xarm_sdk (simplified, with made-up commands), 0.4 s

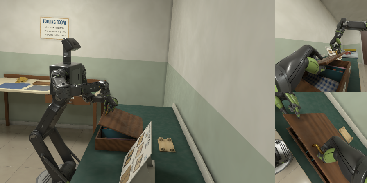R 424 -217 206, -30 -4 -95, 82 50 -28, 0, tips 16 41 124, 16 54 125, 7 43 74, -10 40 66, -21 39 59. L 407 -21 185, 12 -89 -44, -62 27 -73, 11, tips 15 -28 125, 15 -65 125, 6 -44 74, -10 -40 66, -21 -39 59. Base. Camera 826 -1886 777, -10 97 -23, 99 12 6
right.set_servo_cartesian([424.4, -217.4, 205.6, -163.6, -6.7, 119.6])
right.set_gripper_position(0)
right.move_thumb(15.6, 41.3, 123.8)
right.move_index(16.3, 54.3, 125.0)
right.move_middle(6.5, 43.3, 74.0)
right.move_ring(-9.8, 40.1, 65.8)
right.move_little(-21.4, 39.1, 59.2)
left.set_servo_cartesian([407.4, -20.9, 184.8, -120.8, -31.4, -154.8])
left.set_gripper_position(97)
left.move_thumb(14.9, -28.5, 124.6)
left.move_index(15.2, -65.1, 125.4)
left.move_middle(6.2, -43.7, 74.4)
left.move_ring(-10.0, -40.2, 65.9)
left.move_little(-21.4, -39.0, 59.4)
base.move(0.0, 0.0, 0.0)

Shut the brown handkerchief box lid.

right.set_servo_cartesian([427.4, -217.0, 212.6, -163.6, -6.7, 119.6])
right.set_gripper_position(5)
right.move_thumb(15.6, 48.5, 121.6)
right.move_index(17.4, 46.7, 122.4)
right.move_middle(6.5, 43.4, 68.7)
right.move_ring(-9.8, 40.1, 61.5)
right.move_little(-20.3, 40.1, 54.9)
left.set_servo_cartesian([407.6, -20.9, 185.2, -121.0, -31.4, -154.7])
left.set_gripper_position(63)
left.move_thumb(16.2, -32.4, 124.1)
left.move_index(15.0, -64.7, 125.5)
left.move_middle(6.1, -43.8, 74.7)
left.move_ring(-10.0, -40.2, 65.6)
left.move_little(-21.2, -39.0, 59.4)
base.move(0.1, -0.1, 0.0)
